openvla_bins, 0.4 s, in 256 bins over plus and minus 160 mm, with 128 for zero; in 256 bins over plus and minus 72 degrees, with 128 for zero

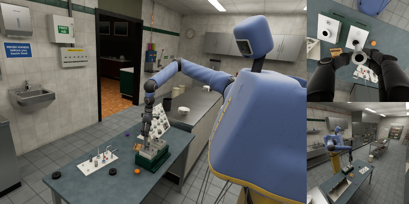R -51 232 1252, -9 94 33, -30 29 -91, 20, tips 0 -21 176, 15 21 178, -15 21 177. Base. Camera 921, 8 -94 -34

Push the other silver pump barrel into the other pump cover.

133 136 136 128 128 128 8 128 128 128 128 128 128 128 128 128 128 128 128
